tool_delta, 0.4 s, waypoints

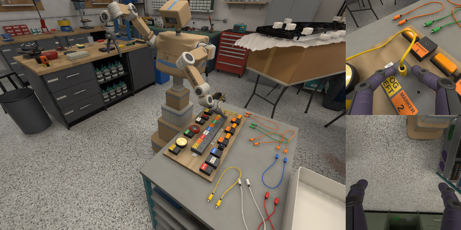R -438 329 1204, -1 100 -2, 80 0 -61, 126, tips 0 -74 146, 0 74 147. L 362 656 867, 69 68 26, 32 3 -95, 28, tips 0 23 146, 0 -22 147. Base. Camera 1551, 0 60 80, 100 0 0

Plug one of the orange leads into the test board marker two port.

R500500500i500500500 L504500476500500500499t500500500i500500500 B500500500
